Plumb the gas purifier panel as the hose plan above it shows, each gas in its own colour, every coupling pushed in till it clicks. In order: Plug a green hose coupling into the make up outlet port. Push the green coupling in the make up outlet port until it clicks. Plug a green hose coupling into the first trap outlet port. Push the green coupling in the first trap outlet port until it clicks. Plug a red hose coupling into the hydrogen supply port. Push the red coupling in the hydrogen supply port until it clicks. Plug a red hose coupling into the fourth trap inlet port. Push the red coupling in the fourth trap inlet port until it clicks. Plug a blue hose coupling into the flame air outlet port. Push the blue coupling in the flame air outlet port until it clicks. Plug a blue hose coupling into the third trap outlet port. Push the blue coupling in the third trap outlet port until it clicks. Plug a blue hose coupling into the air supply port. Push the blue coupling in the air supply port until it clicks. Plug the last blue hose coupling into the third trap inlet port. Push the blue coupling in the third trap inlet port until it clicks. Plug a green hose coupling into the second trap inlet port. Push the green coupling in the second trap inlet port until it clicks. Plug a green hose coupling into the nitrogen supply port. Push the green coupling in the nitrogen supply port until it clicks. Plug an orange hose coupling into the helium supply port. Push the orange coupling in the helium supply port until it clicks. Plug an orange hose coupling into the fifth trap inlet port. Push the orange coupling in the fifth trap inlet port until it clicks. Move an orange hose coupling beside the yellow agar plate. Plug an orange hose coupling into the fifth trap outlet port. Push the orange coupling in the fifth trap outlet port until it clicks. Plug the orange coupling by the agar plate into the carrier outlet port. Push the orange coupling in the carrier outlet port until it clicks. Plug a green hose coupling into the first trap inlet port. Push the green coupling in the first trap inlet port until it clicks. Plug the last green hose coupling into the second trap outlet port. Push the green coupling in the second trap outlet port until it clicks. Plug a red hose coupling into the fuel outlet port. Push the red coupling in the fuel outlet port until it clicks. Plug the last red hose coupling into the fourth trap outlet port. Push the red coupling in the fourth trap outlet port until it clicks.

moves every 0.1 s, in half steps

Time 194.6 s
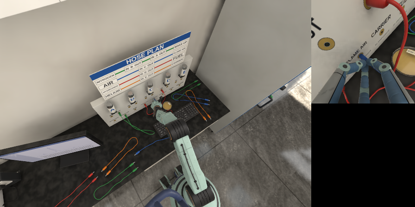C562 R501782406489562577559567454002t500500644i508513650m493510651e528676307

R486500518
R486502518m514486491
R488504520
R492506522
R492502524
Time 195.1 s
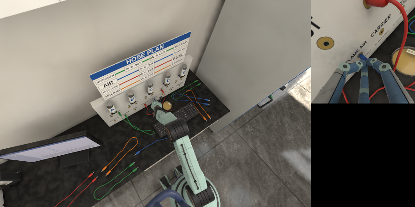C562 R501782406489562578559567455001t500500644i508512650m493509651e528677307

R492498524
R490498522
R488500520
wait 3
Rt500499501i491487494m511488493
hold
hold
Rt500503499i488486492m514487491
hold
Rt500502499i488486493m513487492
Rt500499500i491487494m511488493
hold
hold
R488500520t500503499i487486492m514487491
hold
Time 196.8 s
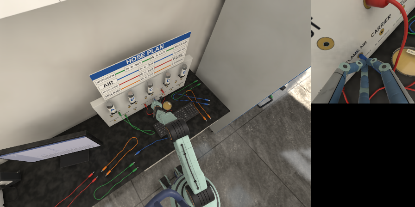C562 R501782406489562578559567455002t500500645i508512650m493510651e528677307

hold
Rt500499500i490487494m511488493
hold
hold
Rt500501499i489486493m513487492
Rt500503499i487486492m514486491
hold
Rt500502499
Rt500499500i490487494m511488493
hold
hold
Rt500502499i488486492m514487491
Rm514486491
hold
Ri487486492
Rt500499501i490487494m511488493
hold
hold
Rt500503499i487486492m514486491
hold
hold
Rt500499500i490487494m511488493
hold
hold
hold
Rt500502499i487486492m514486491
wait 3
Rt500499500i490487494m511488493
hold
hold
Rt500502499i487486492m514486491
hold
hold
Rt500502499
Rt500501500i489487493m513487492
Rt500499501i490487494m511488493
hold
hold
Rt500502499i487486492m514486491
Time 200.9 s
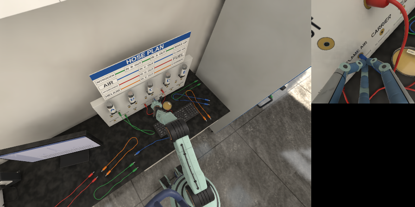C562 R501782406489562578559567455003t500499645i509512650m492510651e528677307

hold
hold
Rt500499500i490487494m512488493
Rm511488493
hold
Rt500502499i487486492m515486491
Rm515486491
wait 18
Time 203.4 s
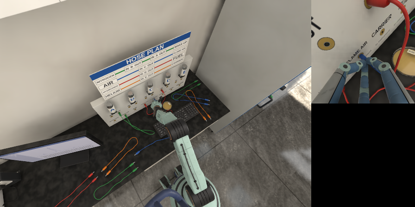C562 R500782406489562578559567455002t500500644i510510651m492510651e528677307

R498500506m514488491
R506498492t500494501i493492494m507492494
R512492482t500484502i503499496m495499496
R518484474t500480501i510505497m489504496
R518478474t500483502
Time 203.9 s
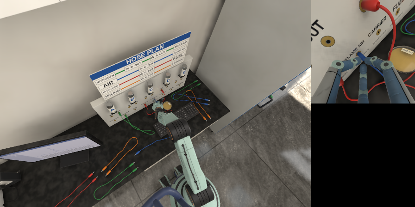C562 R503780403488561579559568456009t500486646i511506646m490506647e529673305

R516476476m491505500
R512470480
R510468484
R506480490
hold
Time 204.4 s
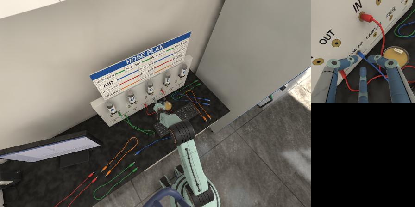C562 R506773398488561579559568456028t500478647i519511646m481511646e532666300

hold
hold
R504492484496496496500
R508486466490490490500
R506488454484484486500
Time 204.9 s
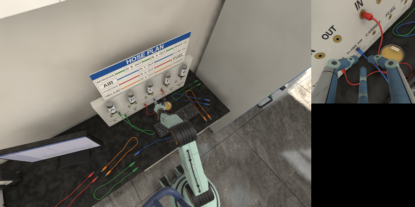C562 R507772394487564576563564456028t500478647i519511646m481511647e533663298

R502494450482480484500
R496498452480476482500
R490498454480474484500
R484498454480472486500
R482498454482472488500
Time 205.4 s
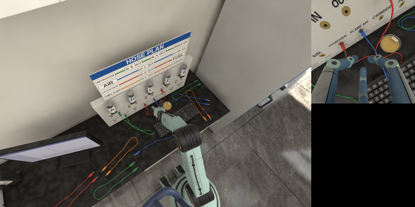C562 R504771379482579558582545465028t500478647i519511646m481511647e535656291

R478500458482472490500
R474502458482470492500
R472502458484468494500
R470504458484466496500
R468506456484466498500
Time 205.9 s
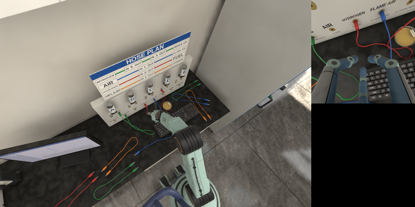C562 R497772368474587541592535482028t500478647i519511646m481511647e535653288

R470508456484466498500
R470510456484468500500
R470514454484468502500
R470516454486468502500
R472516452486468504500
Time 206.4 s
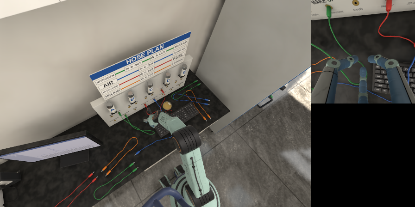C562 R488776353464592517593535509028t500478647i519511646m481511647e534654289

R472516450484466506500
R472516450484466506500
R474518450484468508500
R474518448484468510500
R476516448484468510500
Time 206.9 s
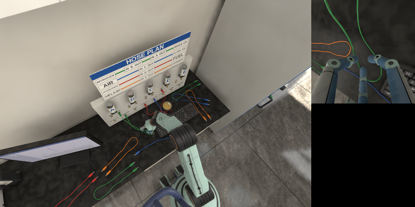C562 R480781338457590491584544532028t500478647i519511646m481511647e531658292

R476516448484470512500
R476516448486470514500
R478518448486470514500
R480514448484470516500
R480514448484472518500
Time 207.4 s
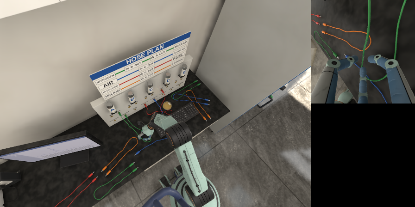C562 R474784324452582469568557546028t500478647i519511646m481511647e528664297

R480514448484474520500
R482514448484474520500
R486518454486478516500
R490522460486484514500
R492520470490490510500
